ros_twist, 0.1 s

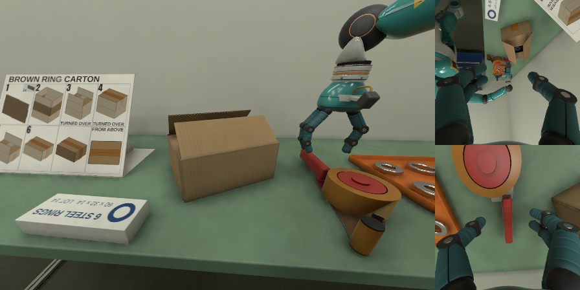R 494 -328 94, 1 1 -100, 25 97 1, 75, tips 0 -47 145, 12 45 147, -12 46 147. L 446 243 399, 10 -66 -74, 99 1 13, 70, tips 0 44 145, 12 -43 146, -12 -43 147. Base. Head -8 22. Camera 200 -13 232, 92 -13 -38, -14 -99 0

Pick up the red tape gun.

right_twist: {linear: {x: -0.003, y: 0.004, z: -0.115}, angular: {x: 0.00, y: 0.00, z: 0.00}}
right_gripper: {position: 0.076}
right_thumb: {thumb_x: 0.000, thumb_y: 0.000, thumb_z: 0.000}
right_index: {index_x: 0.000, index_y: 0.000, index_z: 0.000}
right_middle: {middle_x: 0.000, middle_y: 0.000, middle_z: 0.000}
left_twist: {linear: {x: 0.000, y: 0.000, z: 0.000}, angular: {x: 0.00, y: 0.00, z: 0.00}}
left_gripper: {position: 0.071}
left_thumb: {thumb_x: 0.000, thumb_y: 0.000, thumb_z: 0.000}
left_index: {index_x: 0.000, index_y: 0.000, index_z: 0.000}
left_middle: {middle_x: 0.000, middle_y: 0.000, middle_z: 0.000}
cmd_vel: {linear: {x: 0.000, y: 0.000}, angular: {z: 0.00}}
head: {pan: 0.00, tilt: 0.00}
